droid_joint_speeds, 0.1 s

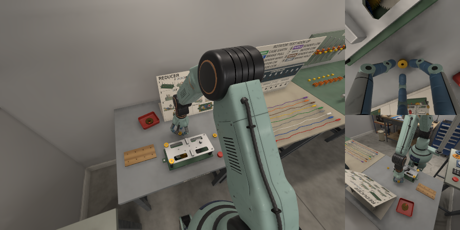R joints -9 39 104 -2 33 -25, 487 74 38, -1 -1 -100, 82 57 -1, 35, tips 0 -25 147, 22 12 147, -22 13 147. Torso joints 316. Base. Camera 45 197 715, 65 -11 -76, -17 -99 0

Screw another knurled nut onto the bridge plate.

[0.00, 0.13, -0.02, -0.01, -0.12, 0.00, 0.83, 0.000, 0.000, 0.000, 0.000, 0.000, 0.000, 0.000, 0.000, 0.000, 0.000, 0.000, 0.000, 0.00]
